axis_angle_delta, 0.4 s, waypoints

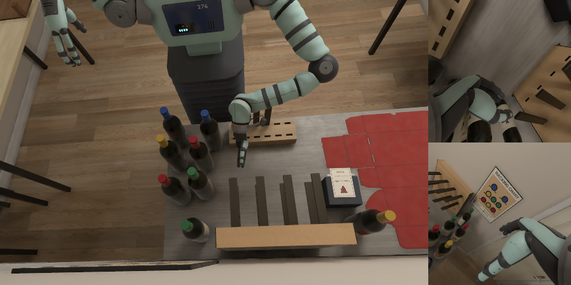R 329 -237 686, 0 0 -100, 100 0 0, 81, tips 13 -10 103, 18 89 104, 3 90 105. L 487 121 211, 99 -13 -6, 6 4 100, 26, tips 13 -20 105, 18 -59 105, 3 -58 105. Base. Camera 797 129 1140, -39 -10 -91, 2 99 -12

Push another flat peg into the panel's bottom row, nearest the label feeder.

right position: 0.0 0.0 0.0; rotation: -0.90 -0.43 -0.10 0.1
left position: -5.7 3.4 1.5; rotation: -0.05 0.99 -0.12 25.0; gripper: 2.7; thumb: 0.0 0.0 0.0; middle: 0.0 0.0 0.1
base: 0.0 0.0 0.0
